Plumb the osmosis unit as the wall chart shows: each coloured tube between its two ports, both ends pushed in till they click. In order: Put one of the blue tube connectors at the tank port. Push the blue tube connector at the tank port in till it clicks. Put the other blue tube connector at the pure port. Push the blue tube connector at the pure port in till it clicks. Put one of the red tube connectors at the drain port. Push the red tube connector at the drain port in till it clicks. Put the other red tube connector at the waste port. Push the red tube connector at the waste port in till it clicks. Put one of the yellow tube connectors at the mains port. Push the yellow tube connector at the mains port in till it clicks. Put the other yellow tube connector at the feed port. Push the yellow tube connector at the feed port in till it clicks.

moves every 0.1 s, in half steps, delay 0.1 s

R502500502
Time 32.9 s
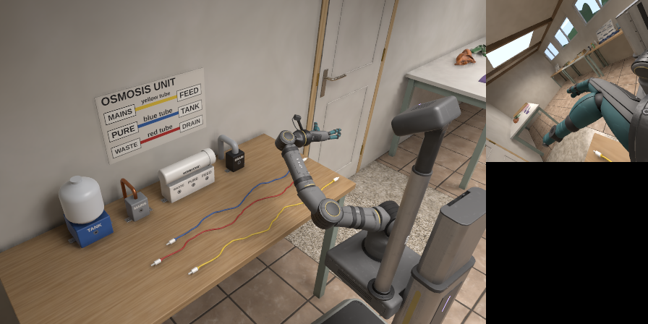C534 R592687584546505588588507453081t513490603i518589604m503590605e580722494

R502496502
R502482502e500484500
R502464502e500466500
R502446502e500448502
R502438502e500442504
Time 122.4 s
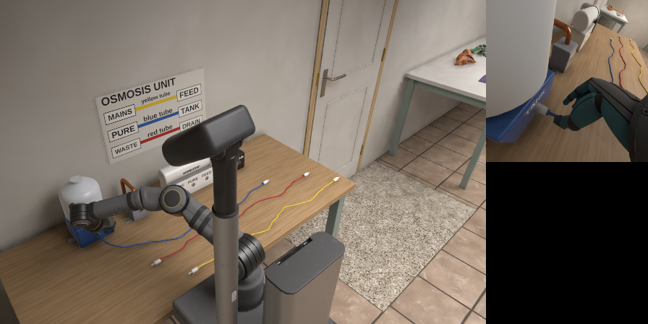C534 R380752500462591518576520562015t512520604i513558605m506537562e457690474

R606474532501544492500
R606482538501548492500
R605488542501548492500
R605492546501548492500
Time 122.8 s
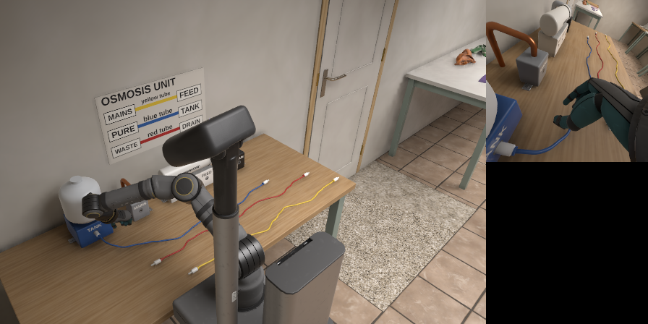C534 R397747505470591527589516543015t512520604i513558605m506537562e465683479

R603496548501548492500
R603498550501548492500
R601502551501546492500
R601502551501546492500
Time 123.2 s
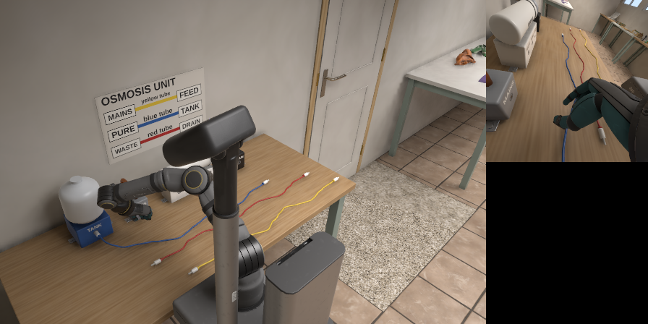C534 R415746513482592535598512517015t512520604i513558605m506537562e473680483

R599504551501546492500
R599506553501548492500
R598508555501546494500e541506526
R600510555501546494500
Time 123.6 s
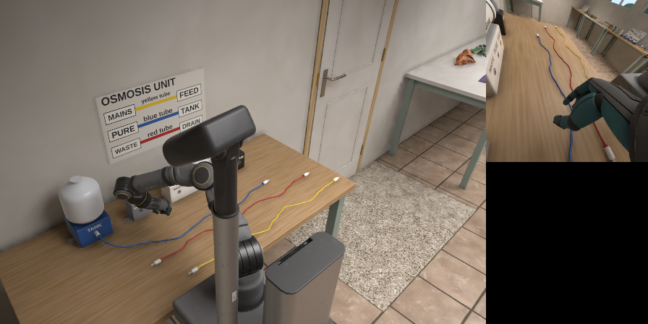C534 R432747522496592538599508490015t512520604i513558605m506537562e480678487

R598512555501546494500
R598514555501548492500
R596514555501548492500
R596518557501546492500
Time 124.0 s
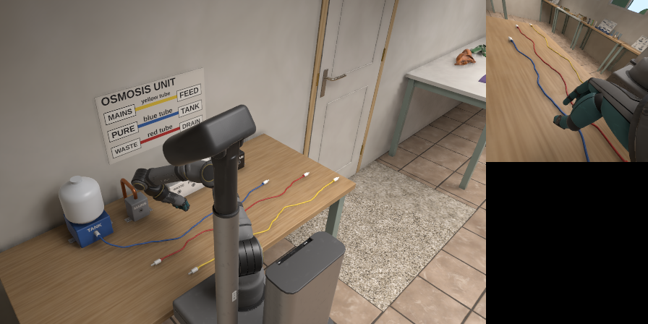C534 R450749531510592538593505463015t512520604i513558605m506537562e487680491

R592522555501544494500
R585526552501542494500
R570530543501536494500
R553530533501530494500
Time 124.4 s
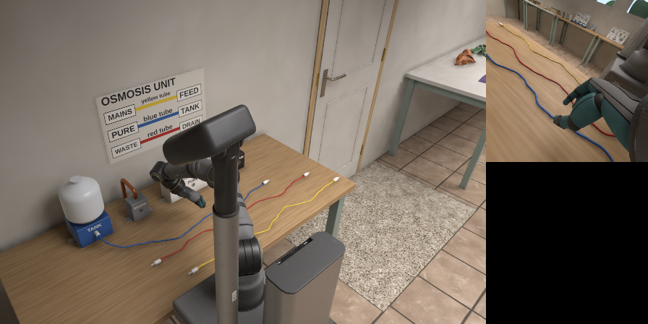C534 R466753541524591534580502440015t512520604i513558605m506537562e491684495

R532522519502518496500
hold
hold
hold
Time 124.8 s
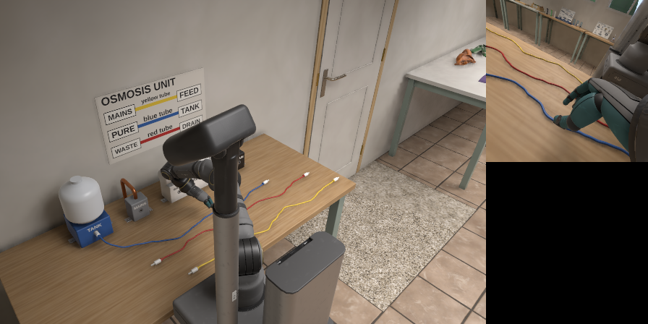C534 R473757545531590531571500430015t512520604i513558605m506537562e491689497

R500500500
hold
hold
R498500500
hold
hold
R500500500
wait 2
B500497500
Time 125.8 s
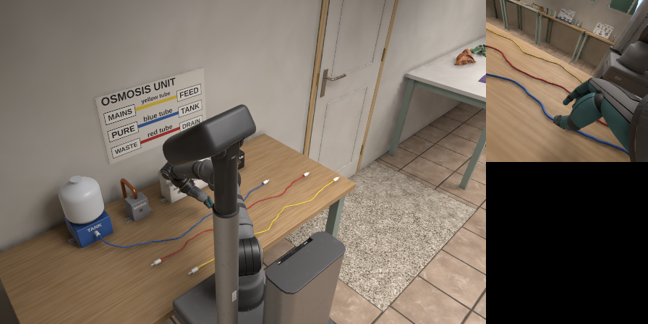C534 R473757545531590531571500430015t512520604i513558605m506537562e491689497

B500489500
B500477500
B500464500
B501453500
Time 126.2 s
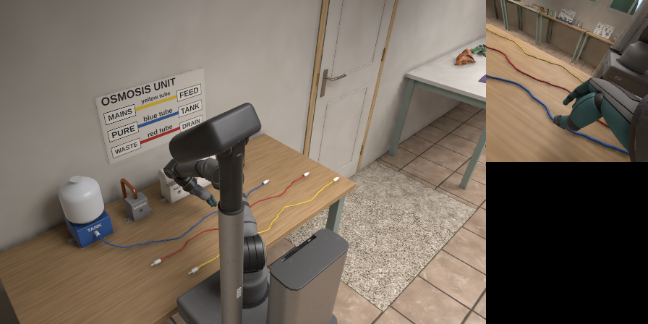C534 R477757549531590531571500430015t512520604i513558605m506537562e494689500

B501444500
B501437500
B501433500
B501430500
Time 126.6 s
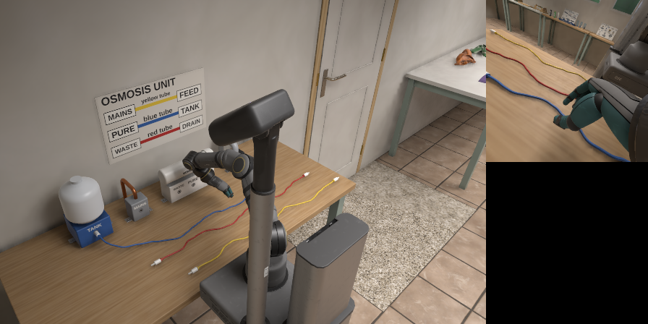C534 R494757565531590531571500430015t512520604i513558605m506537562e511689514

B500431500
B500434500
B501440500
B501447500
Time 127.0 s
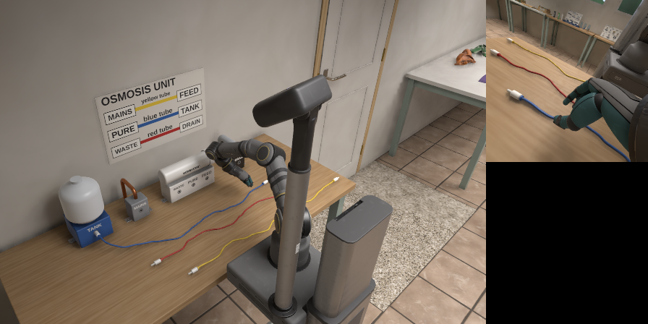C534 R515757583531590531571500430015t512520604i513558605m506537562e531689533

B501457500
B500468500
B500481500
hold
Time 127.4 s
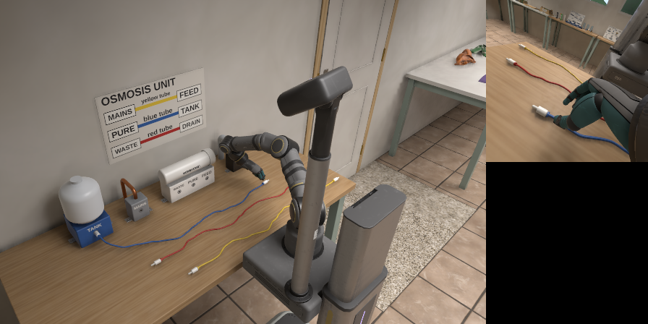C534 R527757594530590531571500430015t512520604i513558605m506537562e545689545

hold
hold
hold
hold
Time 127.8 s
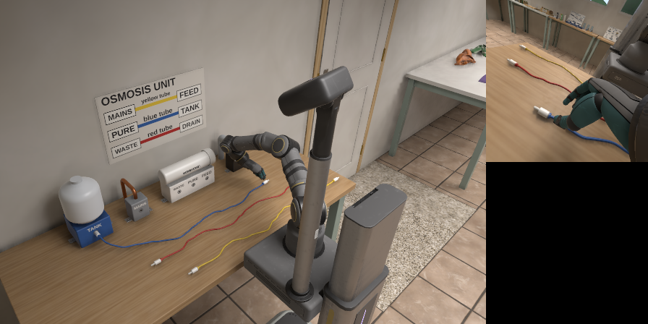C534 R527757594531590531571500430015t512520604i513558605m506537562e546689546

hold
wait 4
R509508509t500502500i500498500
R518518516t500504500
R526530524t500502500i500500501
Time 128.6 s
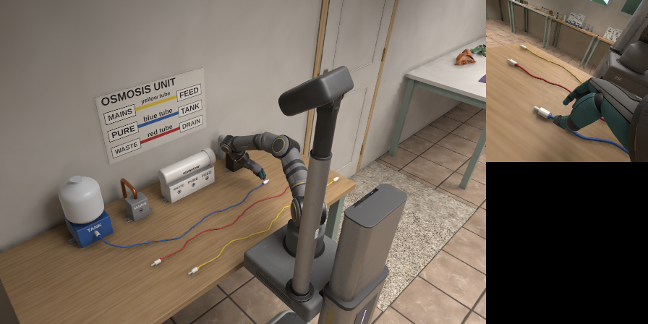C534 R528757595531590531571500430015t512520604i513558605m506537562e546690546

R529536525500502500500t500502500i500500501
R524542522t501506499i501495499m500500499
R518542516t500499500i500499500m499500500
R511538509
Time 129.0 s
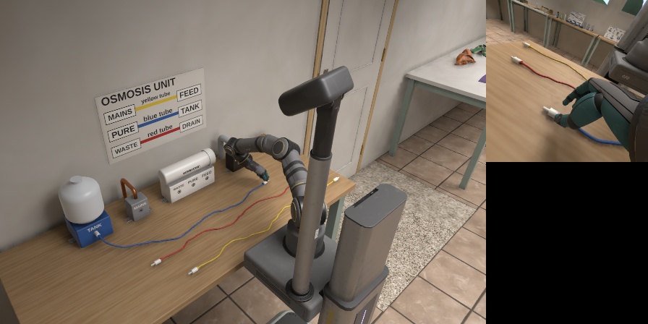C534 R532763599531590531571500429011t513523604i513557605m506537562e547694548

R504530504t500497501m500500501
R502518502
R500508500
hold
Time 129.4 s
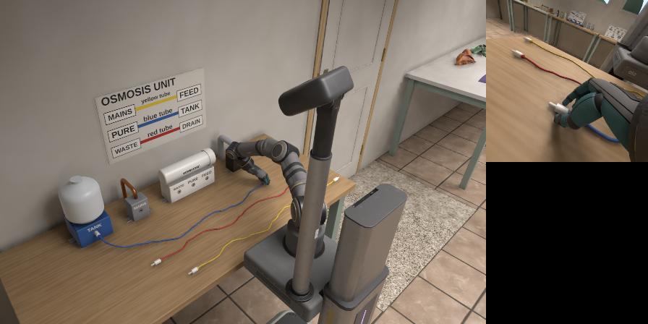C534 R533769600531590531571500429012t513522605i513556605m505537562e547697549

Rt500504500i500497500
Rt500506500i500495500
Rt500506500i500495500
Rt499506500i500494500
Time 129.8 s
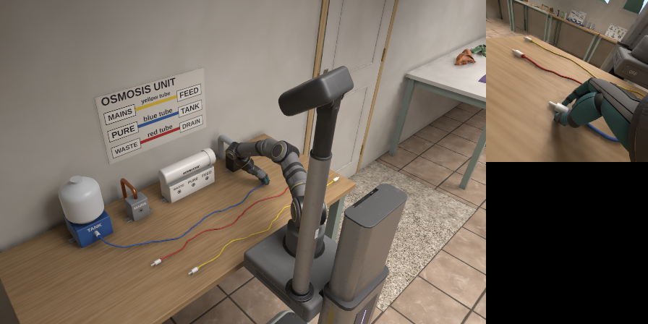C534 R533769600531590531571500429008t513525605i513554606m505537563e547697549

Rt499506500i500494500
Rt499503499i500497499
Rt500507497i501494497m500500499
Rt500511496i502491496m500500497
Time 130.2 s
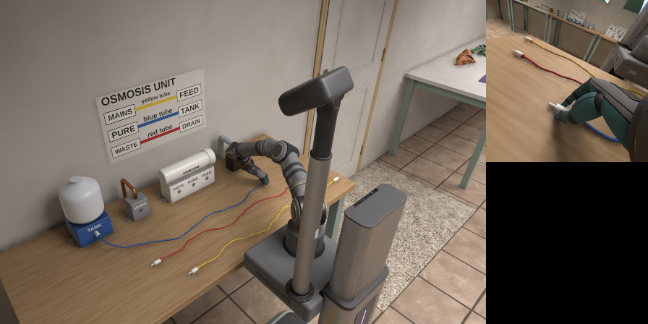C534 R533769600531590531571500429005t514527606i513551606m505537563e547697549

Rt500512496
Rt500509497i501493498m500500497
Rt500508498i501494499m500500497
Rt499505499i500497499
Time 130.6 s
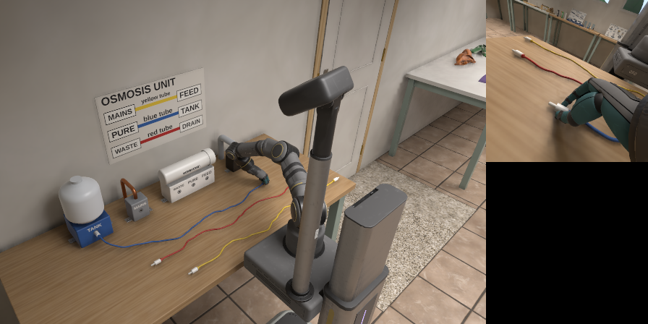C534 R533769600531590531571500429003t514528604i513550605m506537559e547697549

Rm500500497
Ri500495498
R500498500t500508498i501492498
R493482495498496500500t501515495i503486495
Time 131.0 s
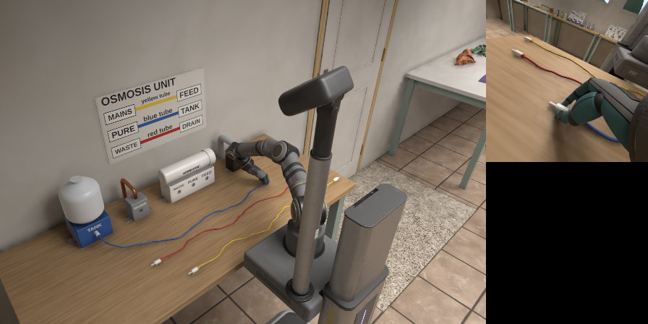C534 R533769600531590531571500429004t514528605i513551605m506537556e547697549

R483464488498488502500t501518493i503483493m500500498
R466452477498476504500t501512496i502489496
R453452466499464508500m500500498
R442460459499456508500t501513496i502488496m500501498
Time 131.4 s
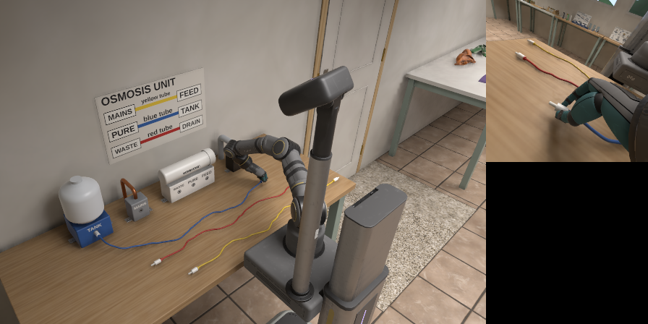C534 R530763597527591533576501435003t514528604i513551605m506537555e547693548

R435466456499452510500t501515495i502485495
R431474454497452510500t501518493i502483493
R429480455497452510500t502520492i503480492
R430484457497454508500t502522490i504478490
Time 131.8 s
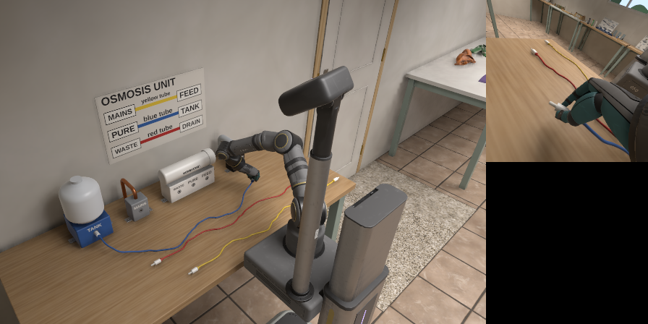C534 R518758590512592537591505459003t513529604i513550605m506538553e548683544

R430486459497452508500t503524489i505476488
R428488459497452510500
R426490459497452510500
R426494461497454510500e493488491
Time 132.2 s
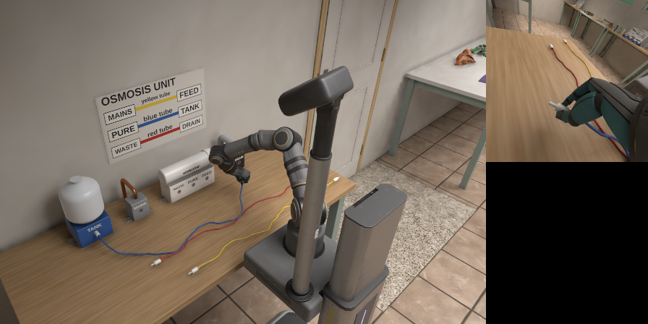C534 R506756583496593537599510486002t513529604i513550605m506538553e546677540

R424496463499454510500
R424498465499452510500
R423500467499452510500t503517493i503483493
R421500469497452510500t502511497i502489497m500500499
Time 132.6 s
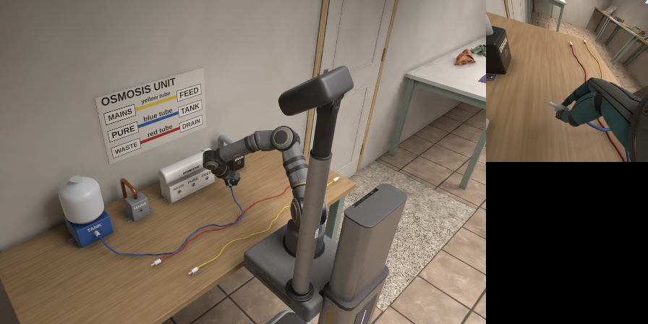C534 R492755576481592533598515514002t513529604i513550605m506538553e544675538

R421504475497452510500
R420506480497452510500i502489496
R420508486499452510500
R419510494499452510500t503514495i502486494m500500501
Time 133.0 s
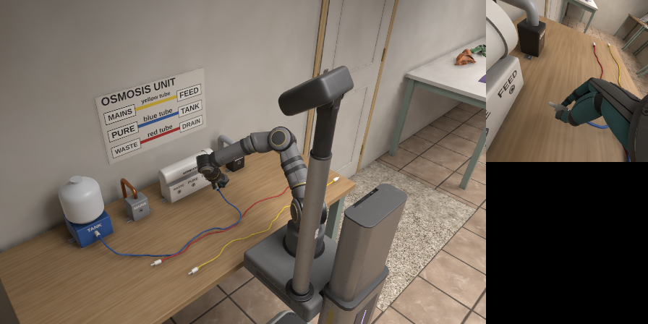C534 R478756571468592524589521540003t513528605i513550606m506538552e541676537

R420514504499454510500t503517494i502484494
R431516515499462508500t503520492i503482492
R446516523499474506500t503522491i504480491
R468512521t503524490i504478490
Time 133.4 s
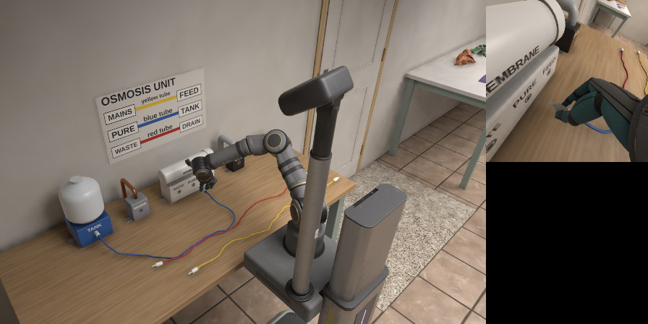C534 R464758572458590514575525561003t514529605i513550605m506538553e538679538

Rt503525489i504477489
R496500504500498502500t503522491i504479491
Rt502514495i502486495m500500499
Rt502511496i501489496
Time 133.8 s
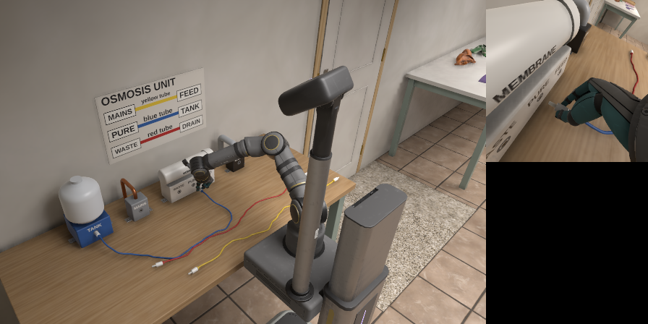C534 R461759574457589512572526564003t514529604i514550605m506538553e536682539

Ri501489496
hold
hold
hold
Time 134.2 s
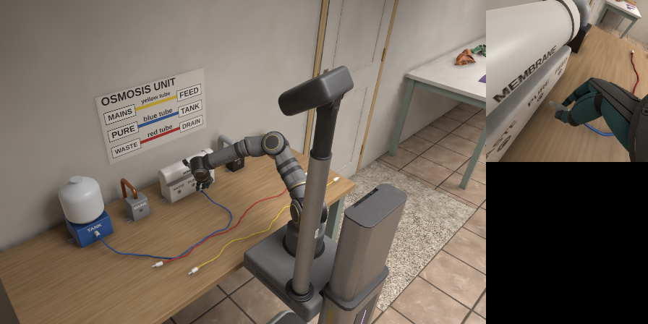C534 R461759574457589512572527564003t514528604i513551605m506538552e536682539

hold
hold
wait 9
R497500506
R491500511
